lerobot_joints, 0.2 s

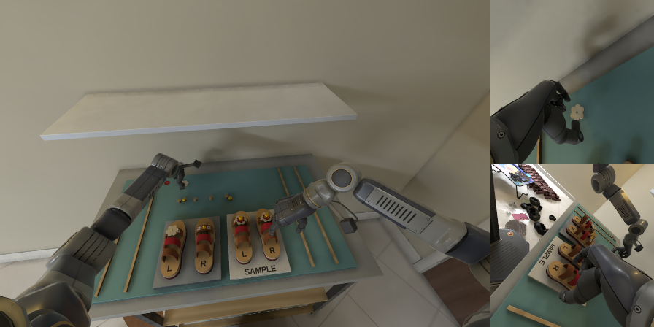R joints 51 71 -90 99 101 -70 -56, 399 -100 139, 0 0 -100, -17 99 0, 43, tips 15 7 125, 15 87 125, 7 43 74, -10 40 66, -22 39 59. L joints 35 55 -64 53 28 -54 33, 674 311 27, 0 0 -100, -96 -27 0, 26, tips 17 -18 106, 16 -76 107, 6 -44 74, -10 -40 66, -22 -39 60. Torso joints 603. Base. Camera 117 4 670, 73 4 -68, 5 -100 0
{"right_j1.pos": 51.2, "right_j2.pos": 71.2, "right_j3.pos": -90.3, "right_j4.pos": 99.4, "right_j5.pos": 101.3, "right_j6.pos": -70.5, "right_j7.pos": -56.5, "right_grip.pos": 45, "right_thumb_x.pos": 14.8, "right_thumb_y.pos": 7.2, "right_thumb_z.pos": 124.7, "right_index_x.pos": 14.8, "right_index_y.pos": 86.5, "right_index_z.pos": 125.4, "right_middle_x.pos": 6.6, "right_middle_y.pos": 43.5, "right_middle_z.pos": 73.8, "right_ring_x.pos": -10.0, "right_ring_y.pos": 40.3, "right_ring_z.pos": 66.2, "right_little_x.pos": -21.7, "right_little_y.pos": 38.6, "right_little_z.pos": 59.0, "left_j1.pos": 35.2, "left_j2.pos": 54.6, "left_j3.pos": -63.8, "left_j4.pos": 52.6, "left_j5.pos": 27.8, "left_j6.pos": -53.8, "left_j7.pos": 33.2, "left_grip.pos": 28, "left_thumb_x.pos": 16.7, "left_thumb_y.pos": -18.2, "left_thumb_z.pos": 106.4, "left_index_x.pos": 16.3, "left_index_y.pos": -75.5, "left_index_z.pos": 107.3, "left_middle_x.pos": 6.4, "left_middle_y.pos": -43.8, "left_middle_z.pos": 74.1, "left_ring_x.pos": -9.8, "left_ring_y.pos": -40.4, "left_ring_z.pos": 65.7, "left_little_x.pos": -21.6, "left_little_y.pos": -39.2, "left_little_z.pos": 59.7, "t1.pos": 602.8, "forward.pos": 0.0, "left.pos": 0.0, "turn_left.pos": 0.0}

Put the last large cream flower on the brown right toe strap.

{"right_j1.pos": 51.2, "right_j2.pos": 71.2, "right_j3.pos": -90.3, "right_j4.pos": 99.4, "right_j5.pos": 101.3, "right_j6.pos": -70.5, "right_j7.pos": -56.5, "right_grip.pos": 44, "right_thumb_x.pos": 14.7, "right_thumb_y.pos": 6.6, "right_thumb_z.pos": 124.7, "right_index_x.pos": 14.8, "right_index_y.pos": 86.5, "right_index_z.pos": 125.4, "right_middle_x.pos": 6.6, "right_middle_y.pos": 43.5, "right_middle_z.pos": 73.9, "right_ring_x.pos": -10.0, "right_ring_y.pos": 40.2, "right_ring_z.pos": 66.3, "right_little_x.pos": -21.4, "right_little_y.pos": 38.7, "right_little_z.pos": 59.1, "left_j1.pos": 34.5, "left_j2.pos": 53.6, "left_j3.pos": -63.7, "left_j4.pos": 50.5, "left_j5.pos": 27.2, "left_j6.pos": -51.5, "left_j7.pos": 33.3, "left_grip.pos": 23, "left_thumb_x.pos": 16.7, "left_thumb_y.pos": -22.2, "left_thumb_z.pos": 106.4, "left_index_x.pos": 16.3, "left_index_y.pos": -71.5, "left_index_z.pos": 107.3, "left_middle_x.pos": 6.4, "left_middle_y.pos": -43.8, "left_middle_z.pos": 73.9, "left_ring_x.pos": -9.8, "left_ring_y.pos": -40.3, "left_ring_z.pos": 65.3, "left_little_x.pos": -21.3, "left_little_y.pos": -39.2, "left_little_z.pos": 59.1, "t1.pos": 602.8, "forward.pos": 0.0, "left.pos": 0.1, "turn_left.pos": 0.0}
